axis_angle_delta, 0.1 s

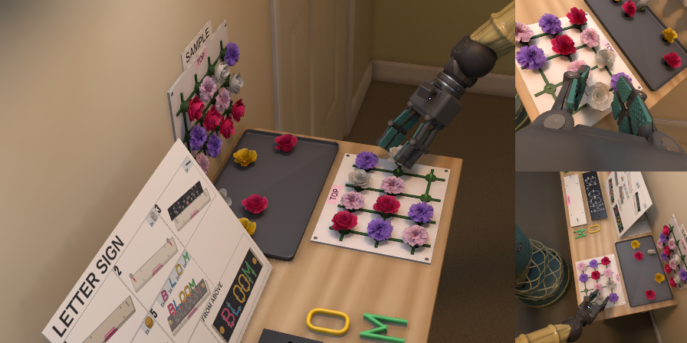R 684 -194 69, 29 65 -71, 91 -41 -1, 48. Base. Camera 110 869 963, 52 -58 -62, -77 -64 -5

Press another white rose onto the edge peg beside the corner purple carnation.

position: 0.0 0.1 -1.3; rotation: 0.11 0.99 -0.01 0.6; gripper: 3.4
base: 0.0 0.0 0.0
